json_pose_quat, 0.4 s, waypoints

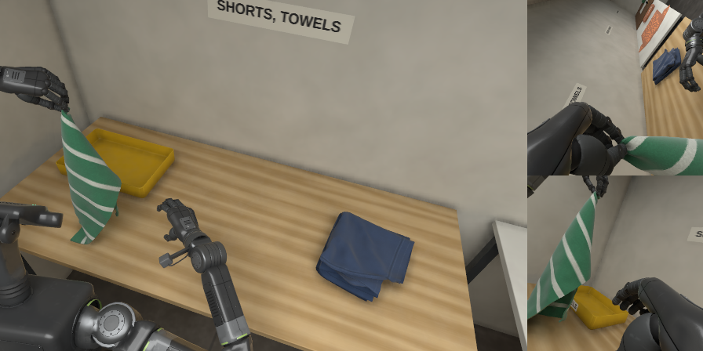R 387 -248 201, 37 61 -70, 68 33 65, 70, tips 15 4 125, 21 89 125, 4 89 125, -13 89 122, -27 90 109. L 494 22 496, 47 -26 -84, -5 94 -32, 0, tips 21 -46 122, 23 -59 126, 4 -50 123, -13 -50 122, -27 -52 109. Base. Camera -210 -544 1010, 72 2 -69, 10 -99 8
{"right": {"position": [0.387, -0.248, 0.201], "rotation": [0.022, 0.430, 0.815, 0.388], "gripper": 0.070, "thumb": [0.015, 0.004, 0.125], "index": [0.021, 0.089, 0.125], "middle": [0.004, 0.089, 0.125], "ring": [-0.013, 0.089, 0.122], "little": [-0.027, 0.090, 0.109]}, "left": {"position": [0.494, 0.022, 0.496], "rotation": [0.235, -0.066, 0.958, -0.153], "gripper": 0.000, "thumb": [0.021, -0.046, 0.122], "index": [0.023, -0.059, 0.126], "middle": [0.004, -0.050, 0.123], "ring": [-0.013, -0.050, 0.122], "little": [-0.027, -0.052, 0.109]}, "base": [0.000, 0.000, 0.000]}

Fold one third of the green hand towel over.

{"right": {"position": [0.387, -0.248, 0.202], "gripper": 0.069, "ring": [-0.013, 0.090, 0.122], "little": [-0.027, 0.091, 0.109]}, "left": {"position": [0.500, 0.018, 0.499], "rotation": [0.360, -0.043, 0.925, -0.112], "thumb": [0.021, -0.077, 0.103], "index": [0.019, -0.033, 0.114], "middle": [0.005, -0.046, 0.120]}}
